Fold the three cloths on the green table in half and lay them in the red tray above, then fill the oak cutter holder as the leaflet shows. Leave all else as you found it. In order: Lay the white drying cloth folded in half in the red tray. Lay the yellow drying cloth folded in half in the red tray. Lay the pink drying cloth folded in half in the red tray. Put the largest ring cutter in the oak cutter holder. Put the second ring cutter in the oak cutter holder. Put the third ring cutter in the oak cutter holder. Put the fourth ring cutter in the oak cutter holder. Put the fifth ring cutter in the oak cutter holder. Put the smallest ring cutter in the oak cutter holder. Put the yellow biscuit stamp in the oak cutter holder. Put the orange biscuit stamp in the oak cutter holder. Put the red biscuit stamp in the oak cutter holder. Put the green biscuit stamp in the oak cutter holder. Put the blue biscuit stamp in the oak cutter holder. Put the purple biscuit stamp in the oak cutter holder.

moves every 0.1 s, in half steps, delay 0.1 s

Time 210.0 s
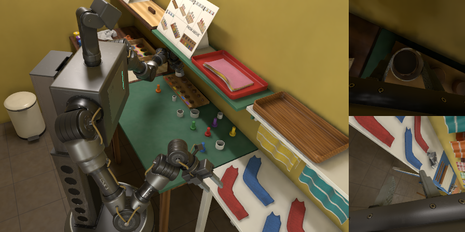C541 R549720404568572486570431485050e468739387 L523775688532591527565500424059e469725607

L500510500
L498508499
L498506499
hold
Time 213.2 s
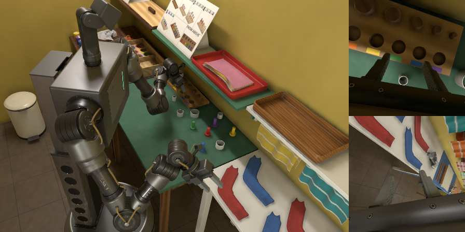C541 R549720404568572486571431485050e468739387 L526767624536591522551500414068e488741547

L532504407500506500500
L533504408498506499500
L534506407498508499500e474508447
L536508408e467510460
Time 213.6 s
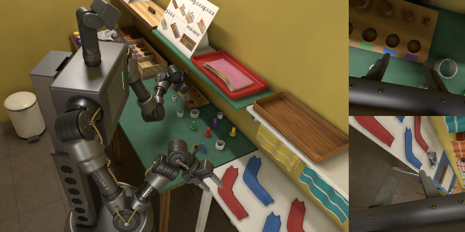C541 R549720404568572486570431485050e468739387 L531768607537591521548500412068e483743538

L536512411500506500500
L537514416498506499500
L536514425498506499500
L529514442
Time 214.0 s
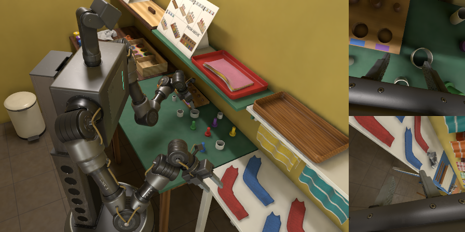C541 R549720404568572486570431485050e468739387 L538770589538591519545500411068e475746533

L520512458500504500500
L511506478
hold
hold
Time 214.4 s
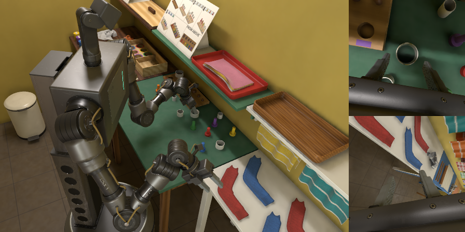C541 R549720404568572486570431485050e468739387 L542772582538591519543501410068e469749535

hold
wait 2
L500500503
hold
hold
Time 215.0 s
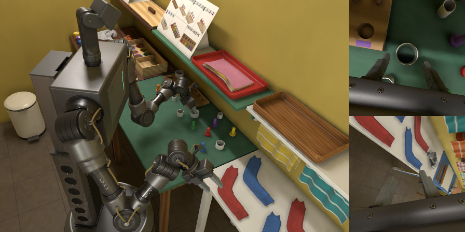C541 R549720404568572486570431485050e468739387 L542772582538591518543500410068e469748535

hold
L503506502
L508516503
L510526507
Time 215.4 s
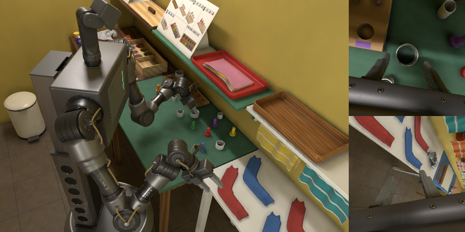C541 R549720404568572486570431485050e468739387 L542772583538591518543500410068e469749536

L513532506
L514534508
L514534508
L511528505
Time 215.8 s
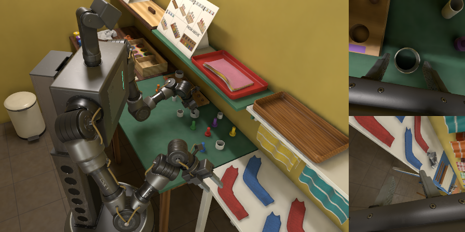C541 R549720404568572486570431485050e468739387 L545779584538591519543501410068e463750550

L505520503
L502510501
hold
hold
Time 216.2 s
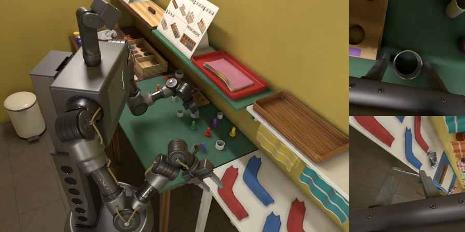C541 R549720404568572486570431485050e468739387 L546782585538591519543500410068e459750561

L500500500500500500497
hold
L500500500500500500497
hold
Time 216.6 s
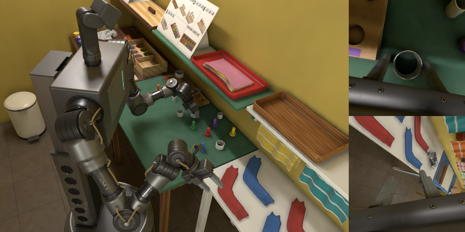C541 R549720404568572486570431485050e468739387 L546782585538591518543500410063e459750562

L500500500500500500497
hold
L500500500500500500497
hold
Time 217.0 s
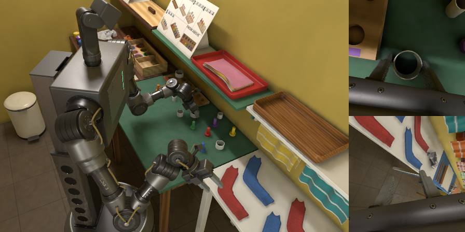C541 R549720404568572486570431485050e468739387 L546782585538591518543500410057e459750562

L500500500500500500497
hold
L500500500500500500497
hold
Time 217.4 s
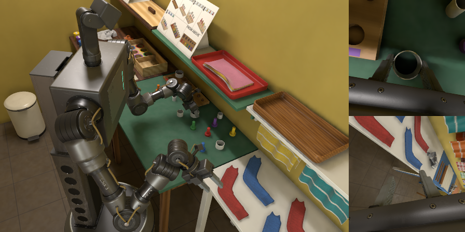C541 R549720404568572486570431485050e468739387 L546782585538591518543500410053e459750562

L500498500500500500497
hold
L500500500500500500497
L500500500
hold
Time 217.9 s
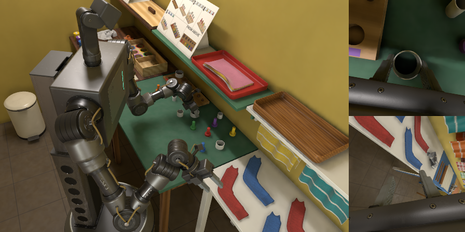C541 R549720404568572486570431485050e468739387 L546782585538591518543500410052e459750562

L500500500500500500497
hold
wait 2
L500480500
L499460504
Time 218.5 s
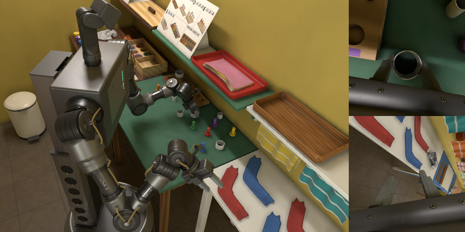C541 R549720404568572486570431485050e468739387 L546782585538591519543501410052e459750562

L497444518498498499500
L491440537500496500500
L486452558
L481470575502494501500
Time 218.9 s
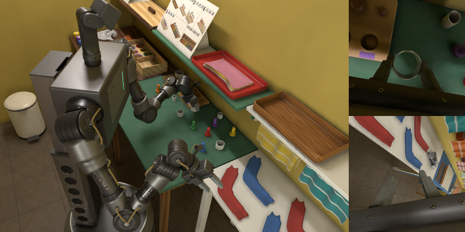C541 R549720404568572486570431485050e468739387 L545771590539590518544499410052e472748542

L480484584502492501500
L478490587500492500500
L477494584500494500500
L477496584502494501500
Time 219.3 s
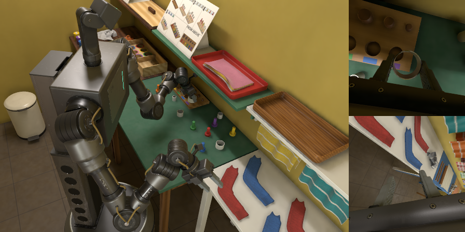C541 R549720404568572486570431485050e468739387 L542769606538591520548499412052e481745544

L477496584502494501500
L474496585500494500500
L475498583500494500500
L477498584500494500500
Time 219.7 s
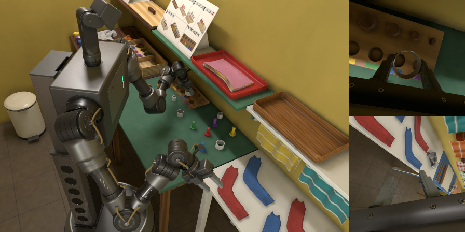C541 R549720404568572486570431485050e468739387 L537768624536591521551499414052e485743553

L480498584502494501500
L481500585500494500500
L483502586500494500500
L486502586
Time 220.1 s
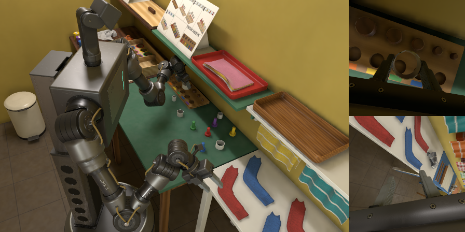C541 R549720404568572486570431485050e468739387 L533768641535591522555500416052e483741567

L487502584502494501500
L487502584
L489504581501494498500e461476583
L492504573501496498500e467472575
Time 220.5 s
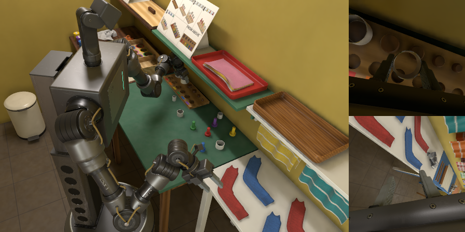C541 R549720404568572486571431485050e468739387 L531769660534591524558500418052e476736588

L494504557500496500500
L497502542
L499500522
L500498507
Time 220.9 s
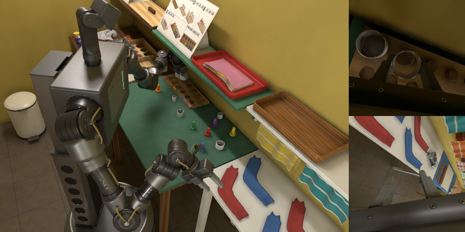C541 R549720404568572486570431485050e468739387 L530770669534591525559500419052e472733596

hold
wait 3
L500500497
hold
L500500497
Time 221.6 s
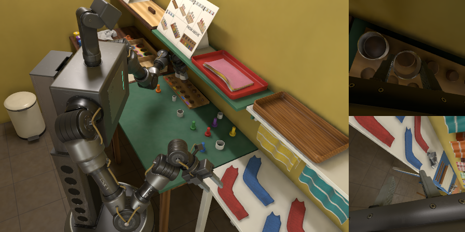C541 R549720404568572486570431485050e468739387 L530770669534591525559500419052e472732597

hold
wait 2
L505506503
L507514507
L510518510
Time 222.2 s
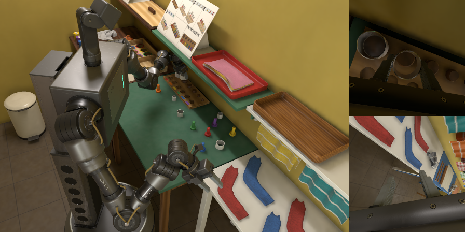C541 R549720404568572486570431485050e468739387 L531770669534591525559500419052e471732598

L509518509
L507514505
L502512501
L500512500
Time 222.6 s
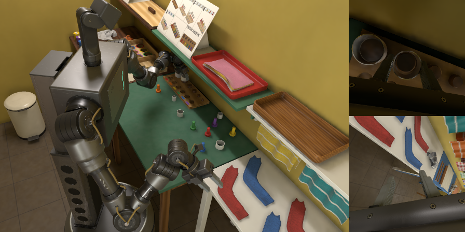C541 R549720404568572486570431485050e468739387 L532774671534591525559500419052e470731599

L500512500
L500512500
L500512500
L498510499
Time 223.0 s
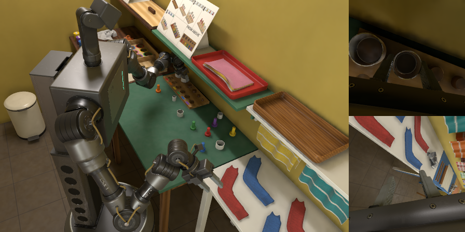C541 R549720404568572486570431485050e468739387 L533776671534591525559500419052e469731600

L500506500
hold
hold
hold
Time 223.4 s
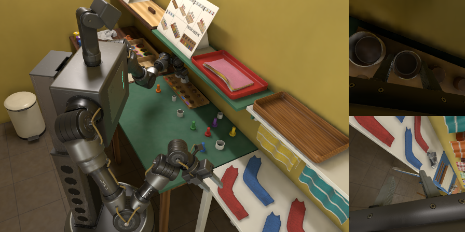C541 R549720404568572486570431485050e468739387 L532777671534591525559500419052e468732600

L500502500500500500509
hold
hold
hold
hold
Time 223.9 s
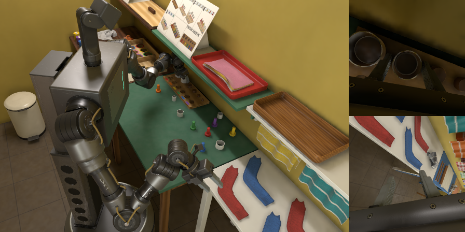C541 R549720404568572486571431485050e468739387 L532778671534591525559500419061e468732600

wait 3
Le512508484
Le524514470
Le529514462
Le527512465
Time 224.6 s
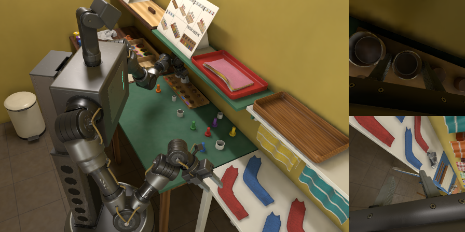C541 R549720404568572486570431485050e468739387 L532778671534591525559500419061e471733597

Le526508470
Le525506471
Le525502476
Le525500479
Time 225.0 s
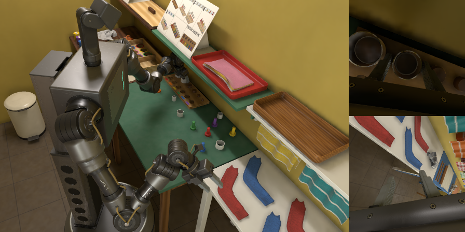C541 R549720404568572486570431485050e468739387 L532778671534591525559500419061e478735589

L498484496
L496464495
L491452479
L485454452500502500500
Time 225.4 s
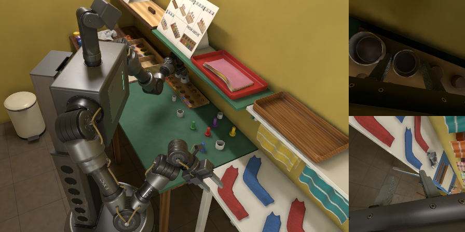C541 R549720404568572486571431485050e468739387 L532773670534591525559500419061e480735586

L489468426500504500500
L496480412500506500500
L505492403500508500500
L509496401500508500500
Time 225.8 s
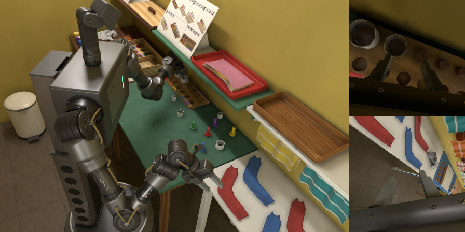C541 R549720404568572486571431485050e468739387 L530767658535591524557500418061e479740577

L512498400500508500500
L513498402499508502500
L516498401499508502500
L519498403500510500500
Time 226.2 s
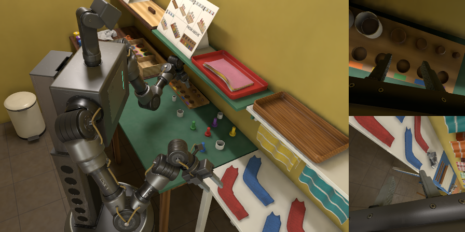C541 R549720404568572486570431485050e468739387 L532766635536591522552500415061e474746560

L521500405498510499500
L524498404498512499500
L527498404498512499500
L530498406500514500500
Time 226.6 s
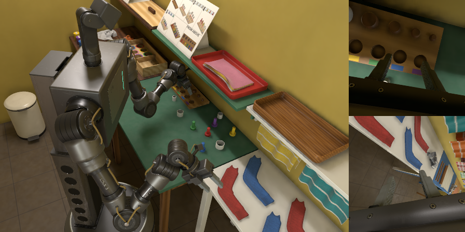C541 R549720404568572486570431485050e468739387 L536766618537591520547500412061e471748552

L530498409500514500500
L533498408500516500500
L534498407498516499500
L534498407498516499500
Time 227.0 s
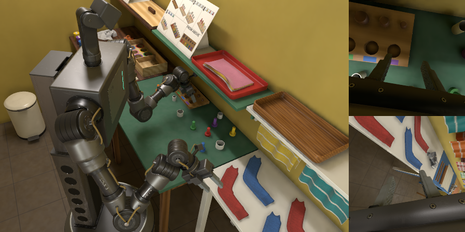C541 R549720404568572486570431485050e468739387 L542766599539591517538501408061e465750547

L534500407498516499500
L533500408500516500500
L534500407500518500500
L534500407499518502500e502500501
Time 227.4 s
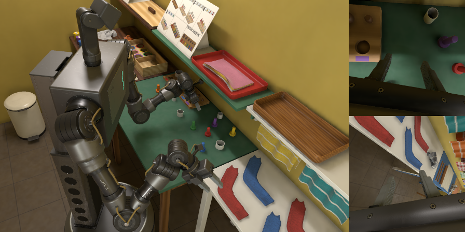C541 R549720404568572486570431485050e468739387 L548765580541591512528500404061e463751545

L533500405497518500500e507498497
L533500408498520499500
L534500407498520499500
L534500407500520500500
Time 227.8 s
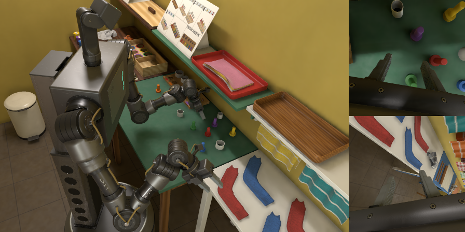C541 R549720404568572486570431485050e468739387 L555766561542591507515500401061e464750545

L536500408500520500500
L536502408500522500500
L539502407498522499500
L539506410498520499500
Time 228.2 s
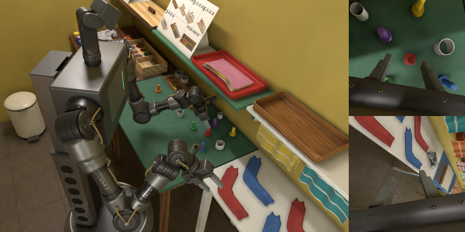C541 R549720404568572486570431485050e468739387 L562766542542591501501501400061e469749544

L539514415498518499500
L536524425500516500500
L530524443500514500500
L523522457500510500500
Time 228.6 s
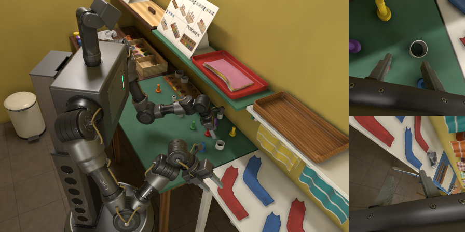C541 R549720404568572486570431485050e468739387 L569769525542591495488500401061e476747541

L513512475498506499500
L504506491
hold
hold
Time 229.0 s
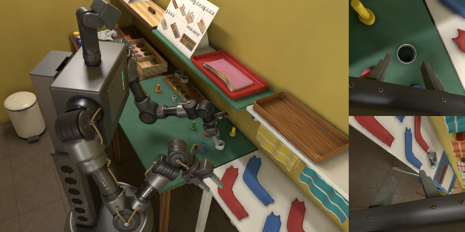C541 R549720404568572486570431485050e468739387 L573772519542591493483500401061e478746540

hold
hold
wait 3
L504506501
L507516500
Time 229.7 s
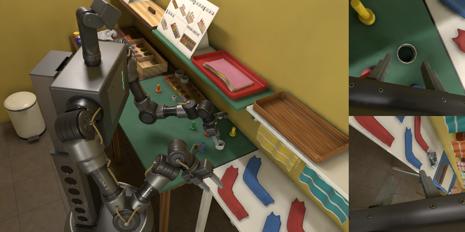C541 R549720404568572486570431485050e468739387 L573772519542591493483500401061e478746540

L513526499
L516532499
L517534497
L516532499
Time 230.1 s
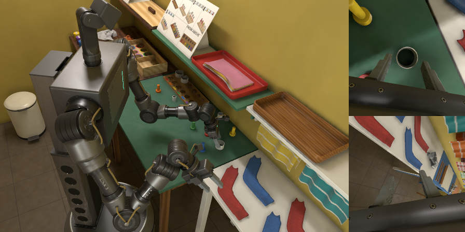C541 R549720404568572486570431485050e468739387 L575777519542591493483500401061e479745542

L513526499
L507518500
L503510500
hold
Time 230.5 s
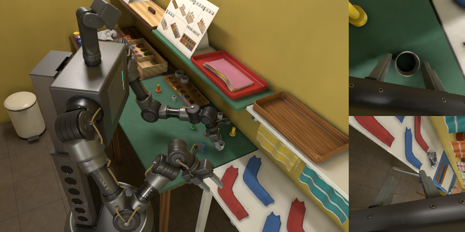C541 R549720404568572486570431485050e468739387 L578782518542591493483500401061e481745543

hold
hold
L500500500500500500497
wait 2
L500498500500500500497
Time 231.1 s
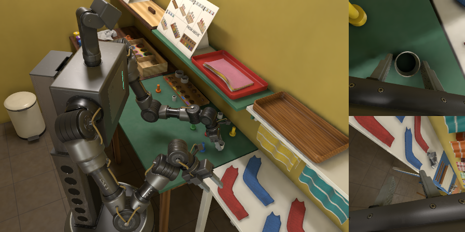C541 R549720404568572486570431485050e468739387 L578783518542591493483500401058e481745543

hold
L500498500500500500497
L500500500
L500500500500500500497
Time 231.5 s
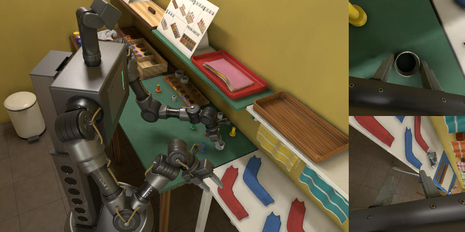C541 R549720404568572486570431485050e468739387 L578782518542591493483500401052e481745543

hold
L500500500500500500497
hold
L500500500500500500497
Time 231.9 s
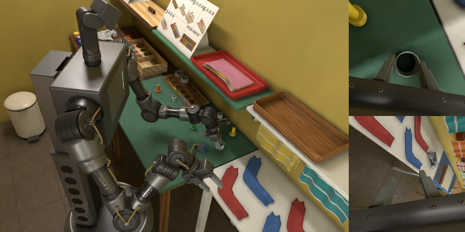C541 R549720404568572486570431485050e468739387 L578782518542591493483500401046e481745543

hold
L500500500500500500497
hold
hold
L500500500500500500497
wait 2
L498480499
L496456502
L494432513500498500500
